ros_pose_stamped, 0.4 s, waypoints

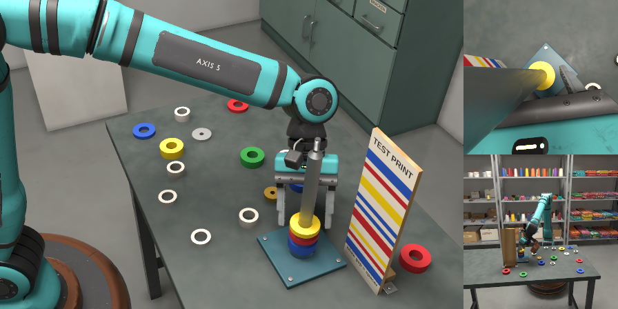R 565 -384 97, -24 -41 -88, -76 64 -9, 73. Camera 119 -851 812, 39 64 -66, 85 -52 1
pose: {position: {x: 0.5655, y: -0.3838, z: 0.0966}, orientation: {x: 0.398, y: -0.884, z: 0.141, w: 0.200}}
gripper: {position: 0.0730}

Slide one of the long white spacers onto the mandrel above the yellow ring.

pose: {position: {x: 0.5851, y: -0.2446, z: 0.0958}, orientation: {x: 0.403, y: -0.883, z: 0.130, w: 0.203}}
gripper: {position: 0.0570}
